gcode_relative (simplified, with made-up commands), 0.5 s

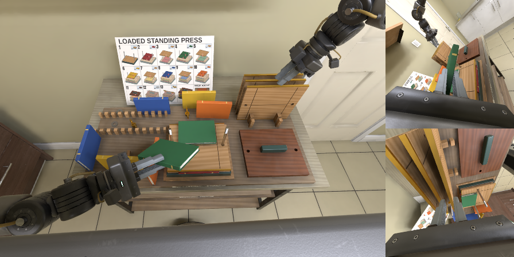R 615 -343 256, 1 47 -88, -100 2 0, 19. L 329 75 242, 45 -88 -18, -53 -10 -84, 14. Base. Camera 120 -3 721, 55 -3 -84, -6 -100 0

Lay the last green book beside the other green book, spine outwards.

T2 G91 G1 X3.8 Y-76.6 Z-74.1 A3.4 B-19.4 C18.2 S6.5
